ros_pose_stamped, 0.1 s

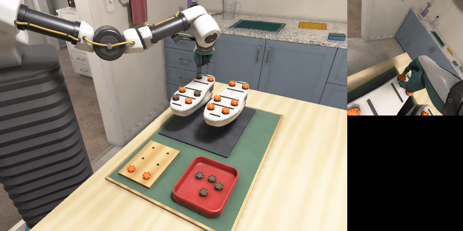R 639 -245 1021, 0 0 -100, 48 88 0, 9, tips 17 30 124, 16 64 125, 6 45 63, -10 43 56, -22 42 51. Base. Camera 151 -1042 1445, 35 75 -56, 90 -44 -4
pose: {position: {x: 0.6388, y: -0.2445, z: 1.0208}, orientation: {x: -0.247, y: -0.969, z: 0.001, w: 0.000}}
gripper: {position: 0.0092}
thumb: {thumb_x: 0.0172, thumb_y: 0.0302, thumb_z: 0.1243}
index: {index_x: 0.0157, index_y: 0.0638, index_z: 0.1255}
middle: {middle_x: 0.0065, middle_y: 0.0449, middle_z: 0.0631}
ring: {ring_x: -0.0101, ring_y: 0.0433, ring_z: 0.0559}
little: {little_x: -0.0218, little_y: 0.0416, little_z: 0.0511}
base: {forward: 0.0000, left: 0.0000, turn_left: 0.000}

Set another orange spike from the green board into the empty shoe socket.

pose: {position: {x: 0.6391, y: -0.2447, z: 1.0202}, orientation: {x: -0.378, y: -0.926, z: 0.001, w: 0.001}}
gripper: {position: 0.0000}
thumb: {thumb_x: 0.0185, thumb_y: 0.0421, thumb_z: 0.1211}
index: {index_x: 0.0165, index_y: 0.0517, index_z: 0.1217}
middle: {middle_x: 0.0064, middle_y: 0.0450, middle_z: 0.0631}
ring: {ring_x: -0.0104, ring_y: 0.0427, ring_z: 0.0560}
little: {little_x: -0.0211, little_y: 0.0408, little_z: 0.0519}
base: {forward: 0.0001, left: -0.0001, turn_left: 0.000}
